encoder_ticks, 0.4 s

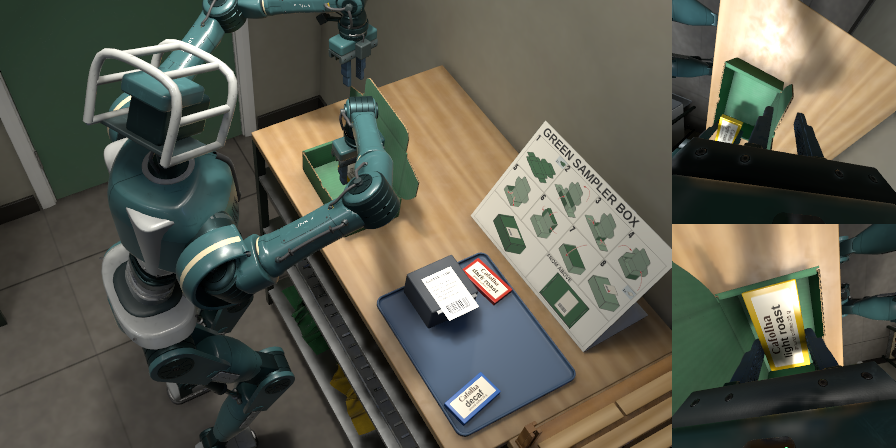R joints 120 14 -115 92 -60 74 -21, 446 -24 124, 0 0 -100, -100 4 0, 56. L joints 114 30 -96 70 -67 98 -35, 537 165 232, -1 -14 -99, 97 22 -4, 30. Torso joints 361. Base. Camera -161 -985 1490, 30 51 -81, 88 -47 3
3419,2207,740,3096,1365,2893,1814,56,3340,2391,960,2841,1291,3166,1645,30,361,0,0,2048

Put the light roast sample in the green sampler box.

3375,2109,730,3035,1358,2849,1848,46,3340,2391,960,2840,1291,3167,1645,30,361,0,0,2048
